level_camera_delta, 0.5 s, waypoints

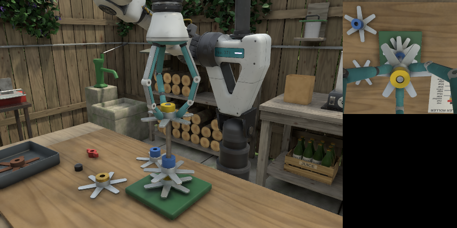R -9 161 539, 0 100 0, 33 0 -94, 33, tips 0 -21 198, 21 12 199, -20 12 199. Base. Camera 376, 0 29 96, 100 1 0

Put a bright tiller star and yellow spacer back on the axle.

R499503500500500500485t500518494i473484489m526485489 B500500500
